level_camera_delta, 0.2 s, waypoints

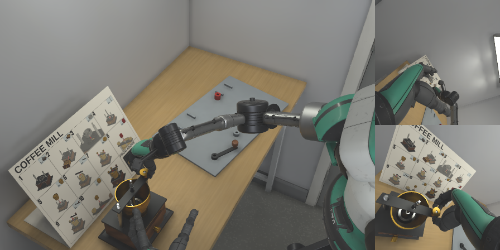R -121 906 764, 0 100 -1, -72 1 69, 18, tips 12 30 123, 25 63 125, 6 65 125, -10 43 56, -22 42 51. L -44 700 478, 6 -17 98, 99 -12 -8, 96, tips 15 12 123, 21 -106 124, 4 -106 125, -13 -107 122, -28 -104 102. Base. Camera 1096, 0 69 73, 100 0 0

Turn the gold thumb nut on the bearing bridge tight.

R500501500500517500484t515533485i496485494m499485493r500500500l501499501 L500500500 B500500500
